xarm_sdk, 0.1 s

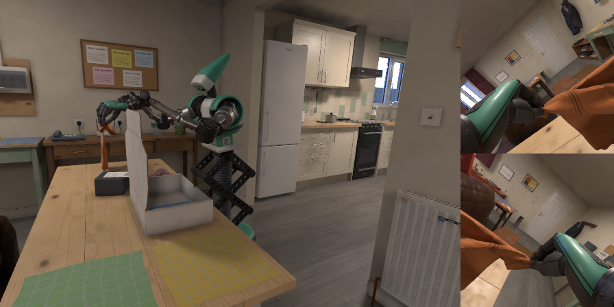R 688 -169 1078, 49 4 -87, 87 8 49, 0, tips 15 42 125, 23 53 126, 5 51 125, -13 47 122, -28 49 109. L 688 204 1077, 49 -4 -87, -87 8 -49, 0, tips 16 -41 125, 22 -53 126, 7 -51 127, -13 -47 122, -28 -49 110. Base. Camera 721 1510 1205, -46 -86 -21, -88 46 3
right.set_servo_cartesian([688.1, -168.7, 1078.2, 150.5, 0.1, 95.2])
right.set_gripper_position(0)
right.move_thumb(15.1, 41.6, 125.2)
right.move_index(22.5, 52.9, 126.5)
right.move_middle(5.1, 51.1, 125.3)
right.move_ring(-12.7, 46.6, 122.1)
right.move_little(-27.5, 49.2, 109.4)
left.set_servo_cartesian([687.5, 204.1, 1077.5, -150.3, 0.0, -95.1])
left.set_gripper_position(0)
left.move_thumb(15.8, -40.9, 125.2)
left.move_index(21.7, -53.0, 126.5)
left.move_middle(6.7, -51.0, 126.9)
left.move_ring(-12.6, -47.4, 122.0)
left.move_little(-27.5, -49.2, 109.5)
base.move(0.0, 0.0, 0.0)

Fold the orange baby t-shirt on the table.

right.set_servo_cartesian([701.8, -174.8, 1069.8, 150.5, 0.1, 95.2])
right.move_thumb(20.1, 81.0, 102.9)
right.move_index(18.3, 28.9, 115.1)
right.move_middle(5.2, 40.2, 119.1)
right.move_ring(-12.7, 46.5, 122.1)
right.move_little(-27.6, 49.1, 109.4)
left.set_servo_cartesian([701.2, 199.0, 1068.0, -150.3, 0.1, -95.1])
left.set_gripper_position(2)
left.move_thumb(20.3, -81.3, 103.1)
left.move_index(18.8, -28.8, 115.1)
left.move_middle(4.8, -36.9, 118.9)
left.move_ring(-12.6, -47.3, 122.0)
base.move(0.2, 0.0, 0.0)
